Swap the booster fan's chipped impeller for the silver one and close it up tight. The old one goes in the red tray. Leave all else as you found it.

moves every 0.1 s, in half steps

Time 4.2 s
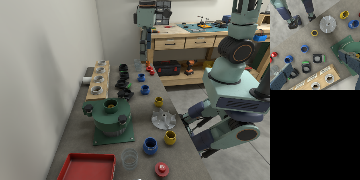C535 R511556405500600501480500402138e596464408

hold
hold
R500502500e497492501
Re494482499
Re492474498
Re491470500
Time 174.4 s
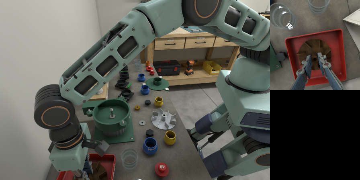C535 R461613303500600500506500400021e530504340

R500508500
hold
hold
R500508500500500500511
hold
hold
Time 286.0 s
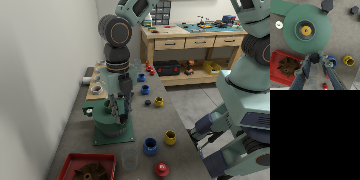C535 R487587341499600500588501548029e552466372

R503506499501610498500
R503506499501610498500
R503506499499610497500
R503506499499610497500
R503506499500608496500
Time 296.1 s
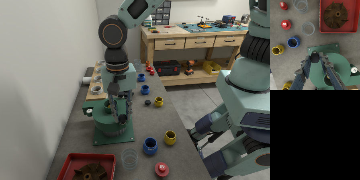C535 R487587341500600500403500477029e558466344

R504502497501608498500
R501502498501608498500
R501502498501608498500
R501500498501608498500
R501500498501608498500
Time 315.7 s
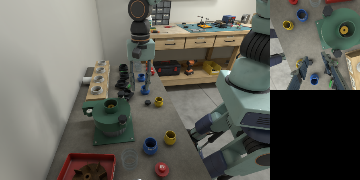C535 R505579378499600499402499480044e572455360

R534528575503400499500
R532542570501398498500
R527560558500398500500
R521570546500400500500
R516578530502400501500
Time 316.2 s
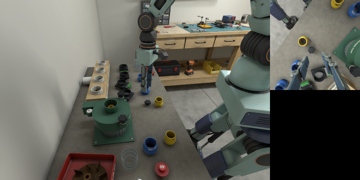C535 R513592396500600500460500408044e567457372

R508578520501406503500
R506568510500438500500
R503552504500474500500
R500528500
hold
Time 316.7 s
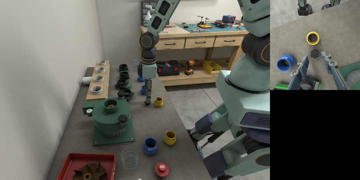C535 R514608398500600500507500400044e557464380

hold
R500500500
hold
R500512500
R502530501
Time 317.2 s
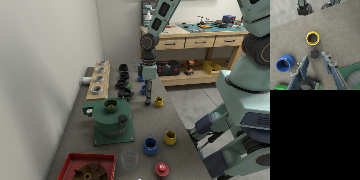C535 R515610398500600500506500400044e556464380

R502542501
R503542499
R500530500
R500512500
hold
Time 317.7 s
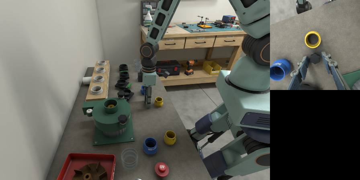C535 R515618398500600500506500400044e550469382

hold
hold
R500500500500500500460
R500500500500500500460
R500500500500500500460
R500500500500500500463
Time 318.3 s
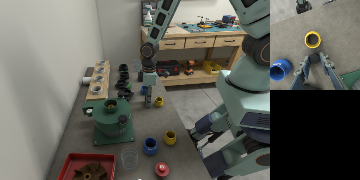C535 R515617398500600500506500400030e551469382

hold
hold
hold
hold
R500486500
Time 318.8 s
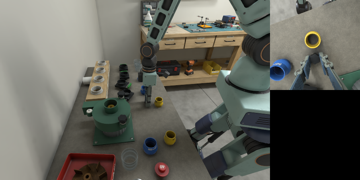C535 R515617398500600500506500400028e551469382

R498462499
R496436498500488500500
R493414496500464500500
R487400491500438500500
R477396484500416500500e562462488
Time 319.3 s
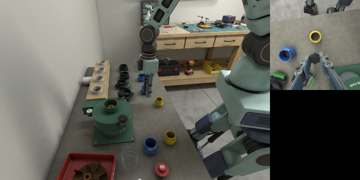C535 R513599397499600500531500405028e564459380

R462404474501402498500
R445416463501396498500
R429436454498396499500
R418458445498396499500
R411480440500398500500
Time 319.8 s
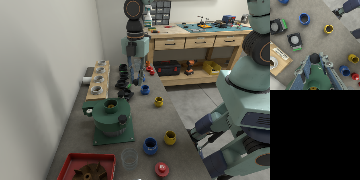C535 R498578387501600500596499470028e568457379

R409492437499398502500
R407498436498396504500
R408500438498398504500
R408502438499398502500
R408502438499398502500
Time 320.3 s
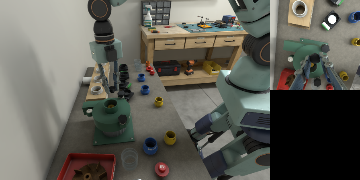C535 R472577370501600501578499563028e550469380

R410506439496398503500
R414516444498398504500
R435524456498412504500
R467526477499432502500
R487522491499446502500
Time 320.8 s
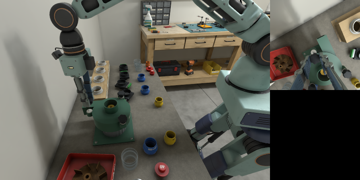C535 R453582357501600500503500600028e534487379

R494522495499450502500
R495518497499460502500e492522525
R496510498e495516524
R499502502499496502500e498504513
hold
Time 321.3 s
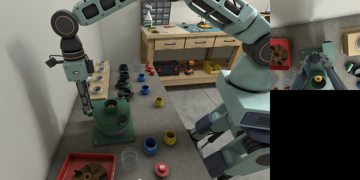C535 R452585356500600500476500597028e532491383

hold
R500504500
R503510499
R503512499
R502510501
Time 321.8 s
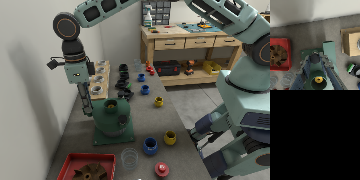C535 R452587356500600500476500597028e532491384

R502510501
R503510499501508498500
R503506499501546498500
R503506499501586498500
R503506499499604497500
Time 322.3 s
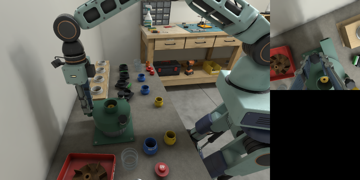C535 R452588356499600500509500600028e532490381

R503506499499608497500
R503506499499610497500
R503506499499610497500
R503506499499610497500
R503506499499610497500
